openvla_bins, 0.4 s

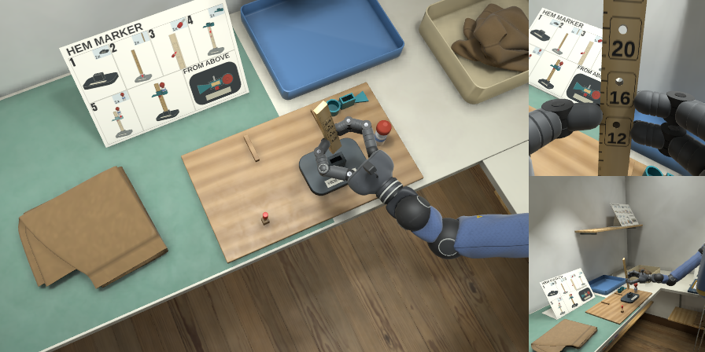R 151 -98 1373, -66 -68 33, 72 -69 1, 25, tips 0 -24 158, 15 24 160, -15 23 160. Base. Camera 1441, 0 -38 -92

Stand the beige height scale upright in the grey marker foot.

148 126 137 106 108 186 17 128 128 128 128 128 128 128 128 128 128 128 128
